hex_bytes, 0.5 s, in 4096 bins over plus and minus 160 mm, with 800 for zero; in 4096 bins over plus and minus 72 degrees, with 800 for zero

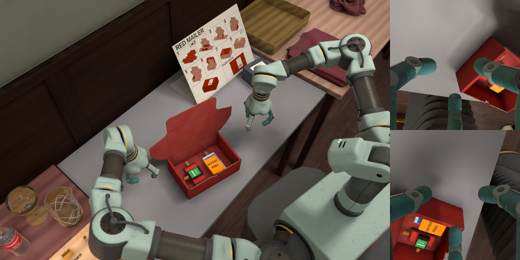R 221 1015 783, -1 100 -1, 45 0 -89, 61, tips 0 -39 147, 33 19 146, -33 20 147. L -175 997 556, 17 98 12, -21 -8 98, 51, tips 0 33 147, 29 -17 146, -29 -17 147. Base. Camera 1185, 0 81 59, 100 0 0

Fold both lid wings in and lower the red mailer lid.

8B769371786666D4A991A800800800800800800800800800885A067347036CBB22A33800800800800800800800800800800800800
